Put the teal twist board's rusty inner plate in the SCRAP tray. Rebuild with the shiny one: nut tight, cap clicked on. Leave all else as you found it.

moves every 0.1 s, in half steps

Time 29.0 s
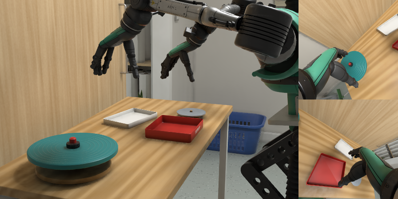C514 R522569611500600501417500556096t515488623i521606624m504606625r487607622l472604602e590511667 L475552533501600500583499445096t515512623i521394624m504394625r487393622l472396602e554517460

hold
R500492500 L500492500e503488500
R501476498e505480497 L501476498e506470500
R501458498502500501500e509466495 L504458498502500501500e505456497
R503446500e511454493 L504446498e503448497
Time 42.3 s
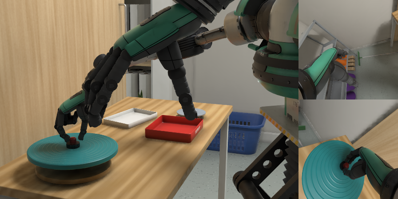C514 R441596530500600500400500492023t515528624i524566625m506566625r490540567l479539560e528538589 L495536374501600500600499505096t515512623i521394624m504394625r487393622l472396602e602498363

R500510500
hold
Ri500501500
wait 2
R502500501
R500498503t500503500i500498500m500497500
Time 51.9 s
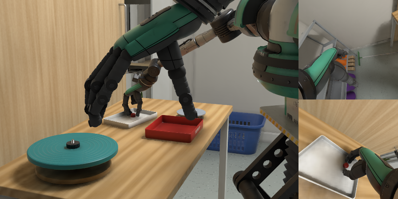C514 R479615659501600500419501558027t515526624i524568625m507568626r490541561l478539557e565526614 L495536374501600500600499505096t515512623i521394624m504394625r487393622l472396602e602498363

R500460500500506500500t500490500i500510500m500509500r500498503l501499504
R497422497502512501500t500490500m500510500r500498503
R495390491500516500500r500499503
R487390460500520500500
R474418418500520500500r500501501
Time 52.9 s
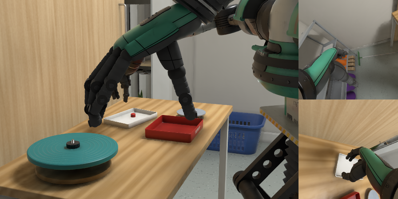C514 R467590621500600500441500581048t515515624i524578625m507578626r490540566l479539560e566520614 L495536374501600500600499505096t515512623i521394624m504394625r487393622l472396602e602498363

R457498362500520500500
R461504363498522499500
R460502364498522499500
R459498366500520500500
R458500363500520500500e405534436
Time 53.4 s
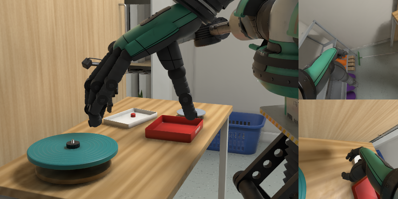C514 R457590586500600500457500590048t515515624i524578625m507579626r490540566l479539560e545530605 L495536374501600500600499505096t515512623i521394624m504394625r487393622l472396602e602498363

R460500364500520500500e404530425
R460500364501520498500e407530412
R459500366501520498500e412526400
R459498366500520500500e417516391
R460498364502520501500
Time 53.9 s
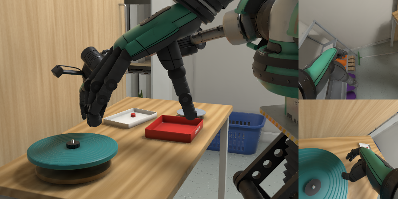C514 R447590551501600500475501597048t515515624i524578625m507579626r490540566l479539560e522536582 L495536374501600500600499505096t515512623i521394624m504394625r487393622l472396602e602498363

R461500366502520501500
R466498385500518500500
R476500417499512502500
R486500452500508503500
R494500476
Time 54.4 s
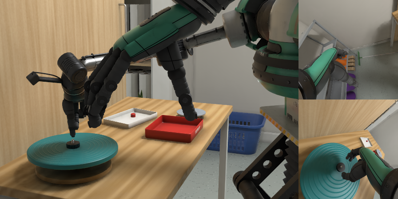C514 R441590529501600500487500599048t515515624i524578625m507579626r490540566l479539560e512538556 L495536374501600500600499505096t515512623i521394624m504394625r487393622l472396602e602498363

R498498490
hold
hold
R499504502
R497522500
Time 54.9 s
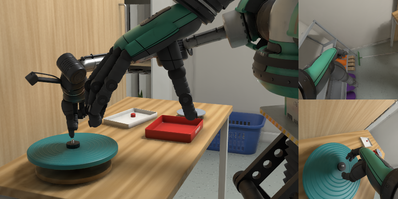C514 R440591528500600500487500599048t515515624i524578625m507579626r490540566l479539560e512538554 L495536374501600500600499505096t515512623i521394624m504394625r487393622l472396602e602498363

R496540502
R497546500
R498540499
R500528500
R500516500
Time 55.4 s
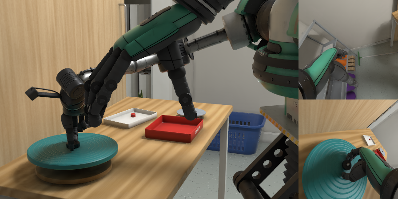C514 R440600528500600500487500599048t515515624i524578625m507579626r490540566l479539560e512541551 L495536374501600500600499505096t515512623i521394624m504394625r487393622l472396602e602498363

hold
hold
hold
R500502500
R502504501
R502504501
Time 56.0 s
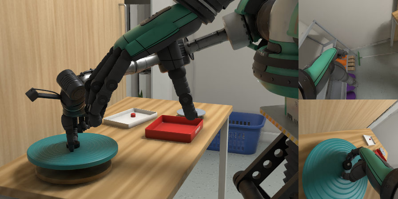C514 R440601528500600500487500599048t515515624i524578625m507578626r490540566l479539560e513542551 L495536374501600500600499505096t515512623i521394624m504394625r487393622l472396602e602498363

hold
Rm499500499
R500504500
Rt500503500i500497500m500497500
R502502501t500508500i500491500m500491500
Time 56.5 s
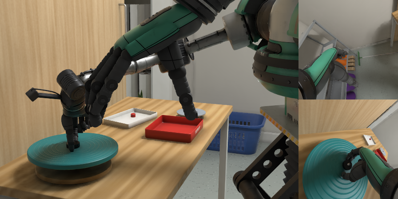C514 R440601528500600500487500599045t515516624i524576625m506577625r490540566l479539560e513542551 L495536374501600500600499505096t515512623i521394624m504394625r487393622l472396602e602498363

R502498501t500512500i500488500m500489500
Rt500511500i500496500m500501500
Rt500502499i499498499m500498499
R503500497498492499500t501508497i499494498m500494497r500500498l500500498e499494510
R501500498498478499500t502517494i498488497m500488496r500500497l501500497
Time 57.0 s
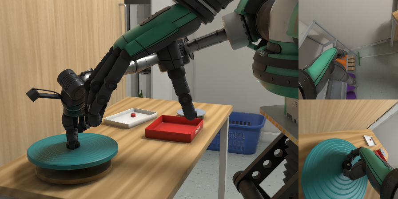C514 R440601529501600500483500599030t516527623i524571625m506573625r490540565l479539559e513541552 L495536374501600500600499505096t515512623i521394624m504394625r487393622l472396602e602498363

R500498500498444499500t502518495i498488497m500488497r500500497
R500498500498410499500t501519494i498485496m500486496r500500497l501501497
R501498498498390499500t499519494r500500497e531488609
R500498497497390500500t495520494i499487497m500489497r500500497l500500498
R501498496497406500500t493521493r500500497l500500498
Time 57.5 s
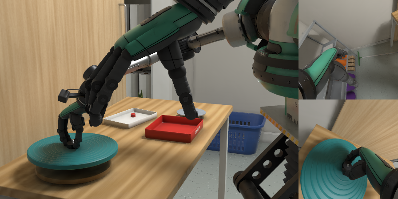C514 R440601529501600500418500557027t518527624i523568625m505570625r490540560l479539555e518539573 L495536374501600500600499505096t515512623i521394624m504394625r487393622l472396602e602498363

R500500497497428500500t496516495i500491498m500492498
R500500500498460499500t503506499i500498500m500496499r500500501l501500500
R500498500t506500500i500502500m500499499l500500501
Rt505500500i499503500m500501500
Rt503499500i499503500l500500501
